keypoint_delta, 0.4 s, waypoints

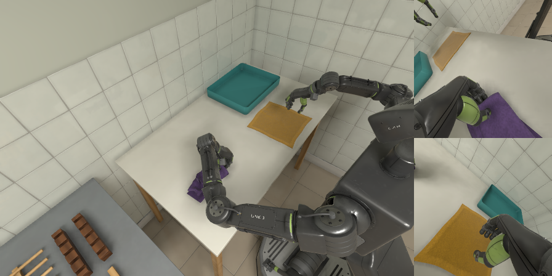R 395 770 855, 0 100 -1, -77 0 64, 38, tips 15 20 125, 21 73 125, 4 73 125, -12 74 122, -28 76 109. L 21 904 612, -16 98 -9, -86 -18 -48, 19, tips 15 -29 124, 21 -64 125, 4 -62 125, -13 -62 122, -28 -64 109. Base. Camera 1722, -5 75 66, 100 6 0

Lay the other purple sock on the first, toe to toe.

R499500500498500502505500496t500500500i500500501m500500500r499500500l500500500 L496500498512502506488498494t500493500i500507500m500509500r500508500l501510500 B500500500
